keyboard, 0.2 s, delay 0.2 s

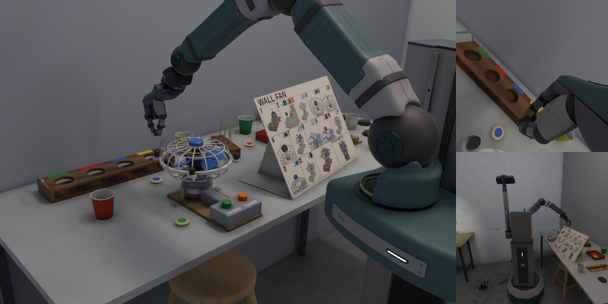R -191 409 1193, 0 100 0, -72 0 70, 2, tips 15 34 124, 17 58 125, 6 44 64. Base. Camera 580, 1 37 93, 100 -2 0

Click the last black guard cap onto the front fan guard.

> d39 r9 w10 e3 x2
